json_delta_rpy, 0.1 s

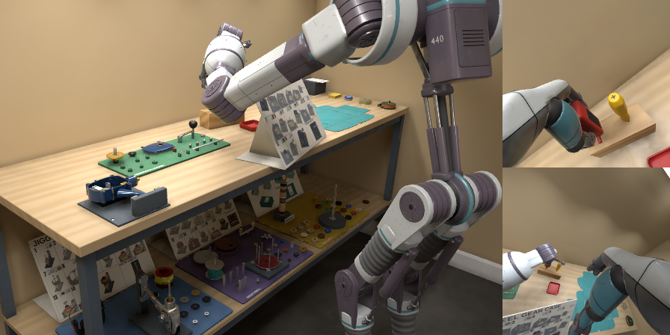R 597 68 567, 0 0 -100, 100 0 0, 119, tips 21 -14 152, 30 130 154, 6 130 155. L 884 267 165, 0 0 -100, -96 -29 0, 37, tips 21 -29 153, 30 -85 154, 6 -86 154. Base. Camera -923 989 584, 83 -42 -37, -44 -90 3

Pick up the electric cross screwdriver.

{"left": {"position": {"x": 0.0, "y": 0.0, "z": 1.3}, "grip": 0.18}}
